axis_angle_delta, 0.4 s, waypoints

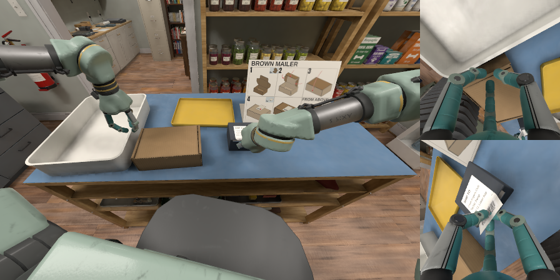R 489 -54 92, 60 12 -79, -77 -15 -62, 5, tips 0 -12 146, 7 4 147, -9 5 147. L 435 390 130, 0 0 -100, 96 27 0, 16, tips 0 16 146, 14 -8 146, -14 -8 147. Base. Head 11 47. Camera 103 17 489, 67 13 -73, 19 -98 0

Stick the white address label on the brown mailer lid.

right position: 0.1 0.1 1.4; gripper: 0.0; thumb: 0.0 0.5 -0.1; index: -0.6 -0.4 -0.3; middle: 0.7 -0.3 -0.3
left position: 0.0 0.0 -0.1; rotation: 0.43 0.61 0.67 0.5; gripper: 1.6; thumb: 0.0 0.1 -0.1; index: 0.1 -0.1 0.0; middle: 0.0 0.0 0.0
base: 0.0 0.0 0.0
head: 0.1 0.0
